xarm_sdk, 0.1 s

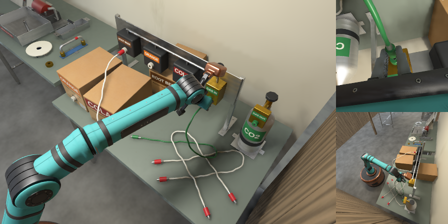R 1024 -142 1025, 56 5 -83, -10 100 0, 17. Base. Camera 434 -511 1800, 45 44 -78, 71 -70 1
arm.set_servo_cartesian([1023.7, -142.4, 1024.8, -179.8, 34.4, -174.2])
arm.set_gripper_position(128)
base.move(0.0, 0.0, 0.0)

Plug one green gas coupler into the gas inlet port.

arm.set_servo_cartesian([1032.6, -142.1, 1023.7, -179.8, 34.4, -174.2])
arm.set_gripper_position(0)
base.move(-0.1, 0.0, 0.0)
